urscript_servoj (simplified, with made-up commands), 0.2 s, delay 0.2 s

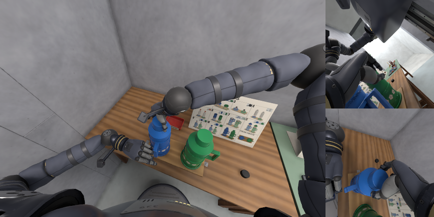R joints 107 19 -106 123 -113 63 -103, 400 39 1068, -9 -6 -99, 81 57 -11, 70, tips 16 4 124, 23 89 125, 6 89 125, -10 40 63, -22 39 56. L joints 8 53 -42 119 136 -62 -108, 250 57 996, -15 -80 -58, 36 50 -79, 2, tips 15 -35 125, 16 -59 126, 6 -44 74, -10 -40 66, -21 -39 59. Torso joints 773. Base. Camera 127 6 1482, 65 5 -75, 7 -100 0
right: servoj([1.8679, 0.3389, -1.8511, 2.1504, -1.9738, 1.0943, -1.7899])
right: rq_move(68)
right: set_thumb([0.016, 0.004, 0.124])
right: set_index([0.023, 0.089, 0.125])
right: set_middle([0.006, 0.089, 0.125])
right: set_ring([-0.010, 0.040, 0.063])
right: set_little([-0.022, 0.039, 0.056])
left: servoj([0.1432, 0.9180, -0.7300, 2.0749, 2.3809, -1.0859, -1.8784])
left: rq_move(250)
left: set_thumb([0.015, -0.035, 0.125])
left: set_index([0.016, -0.059, 0.126])
left: set_middle([0.006, -0.044, 0.074])
left: set_ring([-0.010, -0.040, 0.066])
left: set_little([-0.021, -0.039, 0.059])
set_torso([0.773])
set_base([0.000, 0.000, 0.0000])

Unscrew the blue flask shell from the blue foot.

right: servoj([1.8462, 0.0981, -1.7958, 2.0298, -1.8281, 1.6137, -0.8744])
right: rq_move(72)
right: set_thumb([0.015, 0.005, 0.124])
right: set_ring([-0.010, 0.040, 0.066])
right: set_little([-0.022, 0.039, 0.058])
left: servoj([0.1447, 0.9158, -0.7315, 2.0732, 2.3794, -1.0856, -1.8771])
left: rq_move(249)
left: set_index([0.015, -0.059, 0.126])
left: set_ring([-0.010, -0.040, 0.067])
set_base([0.000, 0.000, -0.0001])
